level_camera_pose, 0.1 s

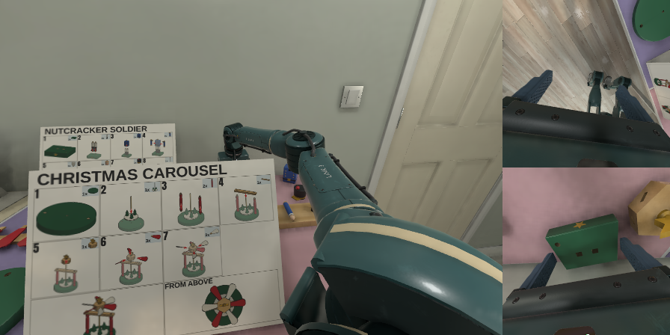R -78 367 698, -9 97 24, -93 0 -35, 110. L -504 125 -85, 0 100 0, 62 0 78, 110. Base. Head -52 25. Camera 403, 0 42 91, 100 0 0
R480592424491597524407500465110 L374531229500600500562500578110 B500500500 E500500

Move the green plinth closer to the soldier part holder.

R480593425
